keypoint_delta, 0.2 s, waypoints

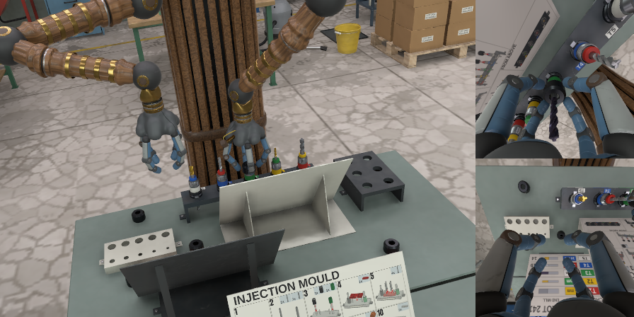R -298 757 1232, 1 100 0, 86 -1 -52, 58, tips 0 -39 179, 39 0 179, 0 39 179, -39 0 179. L -51 901 1397, 0 100 0, -99 0 -11, 51, tips 0 36 179, 35 -5 178, -5 -35 178, -35 5 179. Base. Camera 1884, -5 53 85, 100 10 0

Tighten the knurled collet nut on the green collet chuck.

R501500500504499498496500502t500500501i500500500m500500500r500500500 L501459500494500498506500501t500502500i503504500m503496501r495496500 B500500500
